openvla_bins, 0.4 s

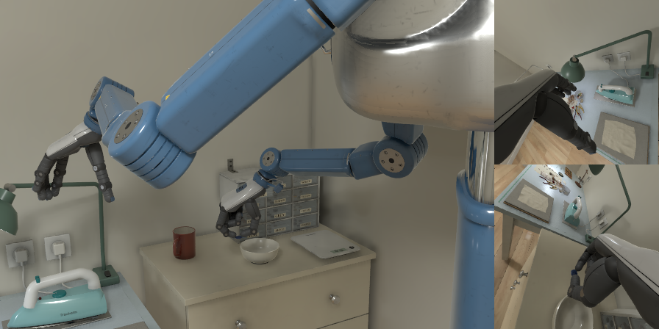R -29 235 1843, 1 94 33, -100 3 -6, 3, tips 25 48 154, 26 83 157, 9 62 96, -14 58 86, -31 57 77. L -420 72 1435, 2 97 24, 95 6 -30, 136, tips 21 15 175, 30 -148 177, 6 -149 178, -18 -150 173, -40 -147 146. Camera 805, -2 -97 -25

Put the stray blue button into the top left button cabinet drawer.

148 68 167 147 103 120 0 128 129 128 129 127 127 128 129 126 128 129 125 127 129 127 128 128 129 128 128 128 255 128 128 128 128 128 128 128 128 128 128 128 128 128 128 128
